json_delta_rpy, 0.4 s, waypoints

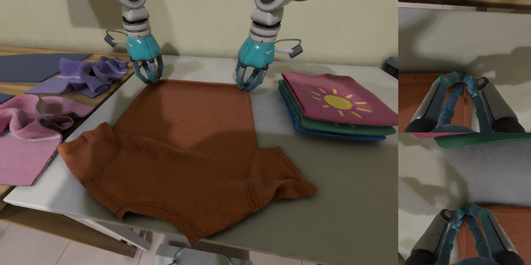R 575 -61 24, 15 5 -99, -72 69 -7, 2, tips 0 -6 124, 9 0 125, 0 9 123, -10 0 123. L 574 223 22, 12 2 -99, 70 71 10, 1, tips 0 6 125, 10 0 124, 0 -8 123, -11 0 124. Base. Head 9 46. Camera 157 12 242, 69 10 -72, 15 -99 0

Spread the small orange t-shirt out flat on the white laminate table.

{"right": {"position": {"x": 16.2, "y": -5.0, "z": -0.9}, "rotation": {"roll": 0.8, "pitch": -2.3, "yaw": -0.4}, "grip": 0.00, "thumb": {"thumb_x": 0.0, "thumb_y": 24.5, "thumb_z": -17.7}, "index": {"index_x": -32.5, "index_y": 0.0, "index_z": -26.7}, "middle": {"middle_x": 0.0, "middle_y": -31.7, "middle_z": -24.7}, "ring": {"ring_x": 30.1, "ring_y": 0.0, "ring_z": -23.6}}, "left": {"position": {"x": 17.7, "y": -4.7, "z": 0.1}, "rotation": {"roll": 0.0, "pitch": -2.0, "yaw": -0.4}, "grip": 0.00, "thumb": {"thumb_x": 0.0, "thumb_y": -25.7, "thumb_z": -18.8}, "index": {"index_x": -32.3, "index_y": 0.0, "index_z": -26.5}, "middle": {"middle_x": 0.0, "middle_y": 30.6, "middle_z": -24.7}, "ring": {"ring_x": 31.5, "ring_y": 0.0, "ring_z": -24.8}}}
